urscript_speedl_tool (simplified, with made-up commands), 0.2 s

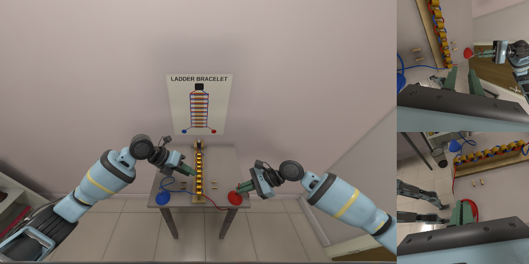R 174 542 270, -73 68 1, 0 -1 100, 3. L -34 454 294, 71 71 0, 66 -66 -34, 26. Base. Head 0 40. Camera 621, 0 64 77, 100 0 0

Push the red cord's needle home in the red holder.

right: speedl(in_tool([0.018, 0.000, -0.018, 0.00, 0.00, 0.00]), a=5)
right: rq_move(254)
left: speedl(in_tool([0.000, 0.000, 0.000, 0.00, 0.00, 0.00]), a=5)
left: rq_move(194)
set_base([0.000, 0.000, 0.00])
set_head([0.00, 0.00])
